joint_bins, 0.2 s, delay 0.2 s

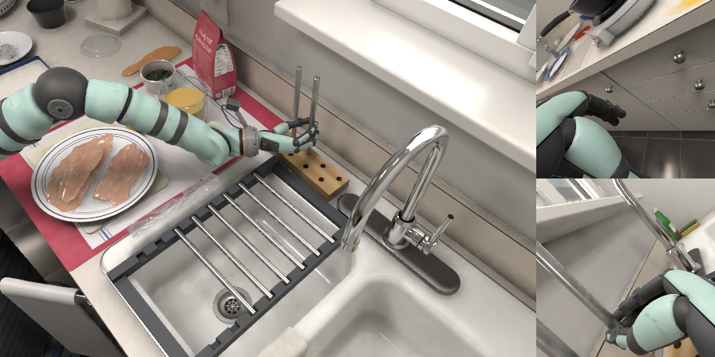R joints -13 128 -62 72 20 -44 -80, 259 -928 128, 71 -71 0, -71 -71 0, 7, tips 12 29 105, 17 48 106, 3 49 105. L joints -11 86 51 137 111 -97 72, 396 360 41, 0 0 -100, -100 0 0, 81, tips 13 10 103, 18 -89 104, 3 -89 105. Torso joints 139. Base. Camera -392 -875 775, 61 3 -79, 6 -100 1

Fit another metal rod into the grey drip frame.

130 134 122 128 125 136 131 0 128 128 128 128 128 128 128 128 128 128 128 128 128 128 128 128 255 128 128 128 128 128 128 128 128 128 128 128 128 128
